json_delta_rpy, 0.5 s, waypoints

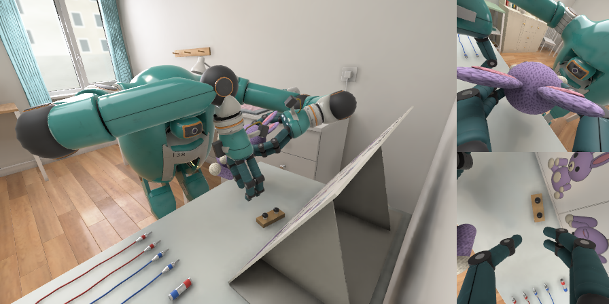R 534 -58 100, 11 18 -98, 98 -20 7, 34, tips 0 -26 145, 12 25 146, -12 25 146. L 444 53 170, -60 -72 -34, -80 51 33, 81, tips 0 50 146, 12 -49 147, -12 -48 146. Base. Camera 855 -341 380, -74 54 -40, 61 79 -5

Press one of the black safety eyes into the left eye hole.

{"right": {"position": {"x": 29.1, "y": 29.6, "z": -37.4}, "rotation": {"roll": -12.0, "pitch": 2.3, "yaw": 4.5}, "grip": 0.30, "thumb": {"thumb_x": 0.0, "thumb_y": -2.2, "thumb_z": 0.5}, "index": {"index_x": 0.0, "index_y": 2.6, "index_z": 0.5}, "middle": {"middle_x": 0.0, "middle_y": 2.5, "middle_z": 0.5}}, "left": {"position": {"x": -1.2, "y": 22.1, "z": 4.6}, "rotation": {"roll": -3.3, "pitch": 17.4, "yaw": 10.3}, "grip": 0.52, "thumb": {"thumb_x": 0.0, "thumb_y": -27.3, "thumb_z": -3.7}, "index": {"index_x": 0.0, "index_y": 22.7, "index_z": -2.1}, "middle": {"middle_x": 0.0, "middle_y": 21.8, "middle_z": -2.0}}}
